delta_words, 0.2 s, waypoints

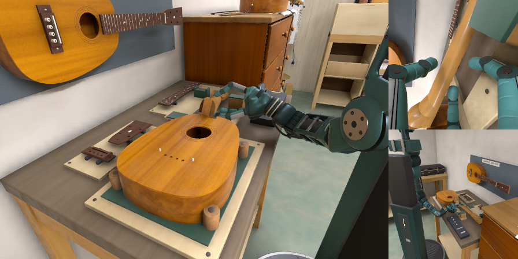R 78 291 664, -88 24 41, 11 94 -32, 57, tips 0 -37 152, 32 19 153, -32 18 152. Base. Camera 343, -1 50 87, 100 2 0

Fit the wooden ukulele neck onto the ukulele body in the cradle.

R left 10 up 1 away 6 tipnear 1 close 1t500500500i500500500m500500500 B500500500
